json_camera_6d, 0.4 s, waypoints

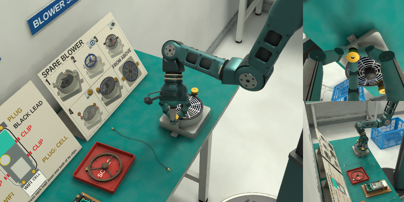R 80 55 1342, 7 71 70, 11 -71 70, 21, tips 0 -20 152, 15 9 152, -16 10 152. Camera 1076, -7 -71 -70
{"arm": {"position": [0.080, 0.055, 1.342], "rotation": [-0.991, -0.032, 0.129, 0.114, -0.705, 0.700], "gripper": 0.021, "thumb": [0.000, -0.020, 0.152], "index": [0.015, 0.009, 0.152], "middle": [-0.016, 0.010, 0.152]}}

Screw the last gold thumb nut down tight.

{"arm": {"position": [0.080, 0.054, 1.341], "rotation": [-0.868, -0.310, 0.389, 0.493, -0.635, 0.595], "gripper": 0.006, "thumb": [0.000, -0.009, 0.148], "index": [0.003, 0.003, 0.146], "middle": [-0.003, 0.002, 0.145]}}
